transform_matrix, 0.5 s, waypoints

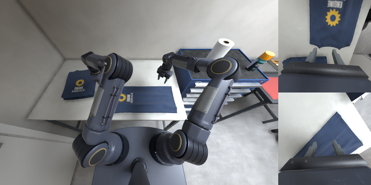R 566 -199 969, 0 0 -100, -64 -77 -1, 54. L 506 292 1010, 0 0 -100, -100 1 0, 52. Base. Head 0 57. Camera 44 -1 1588, 54 0 -84, 0 -100 0
right matrix: 0.767 -0.641 0.004 0.566 -0.641 -0.767 0.004 -0.199 0.000 -0.005 -1.000 0.969; gripper: 0.054
left matrix: -0.006 -1.000 0.000 0.506 -1.000 0.006 0.001 0.292 -0.001 0.000 -1.000 1.010; gripper: 0.052
base: 0.000 0.000 0.000
head: 0.000 0.999

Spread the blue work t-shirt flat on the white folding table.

right matrix: 0.767 -0.641 0.004 0.566 -0.641 -0.767 0.004 -0.199 0.001 -0.005 -1.000 0.970
left matrix: 0.251 -0.902 0.351 0.577 -0.921 -0.334 -0.199 0.191 0.297 -0.273 -0.915 0.942
